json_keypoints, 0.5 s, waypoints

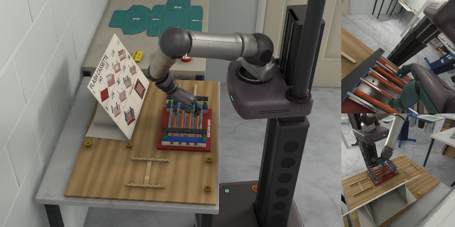R 304 -97 105, 0 0 -100, -99 17 0, 63, tips 15 8 124, 24 86 125, 6 86 125, -10 43 56, -22 42 51. Base. Camera 482 1424 1345, -6 -77 -63, -100 9 -1
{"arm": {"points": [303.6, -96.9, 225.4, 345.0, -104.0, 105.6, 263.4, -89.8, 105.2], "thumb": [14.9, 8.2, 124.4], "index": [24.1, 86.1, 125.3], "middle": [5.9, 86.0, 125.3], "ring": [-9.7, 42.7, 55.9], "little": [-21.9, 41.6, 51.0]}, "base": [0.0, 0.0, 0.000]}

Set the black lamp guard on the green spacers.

{"arm": {"points": [304.3, -95.6, 220.0, 337.6, -101.6, 99.9, 270.4, -89.6, 100.1], "thumb": [15.4, 28.1, 122.4], "index": [22.6, 76.2, 124.5], "middle": [6.2, 75.7, 123.4], "ring": [-9.8, 42.9, 55.6], "little": [-21.1, 40.4, 52.3]}, "base": [-0.4, -0.6, 0.000]}
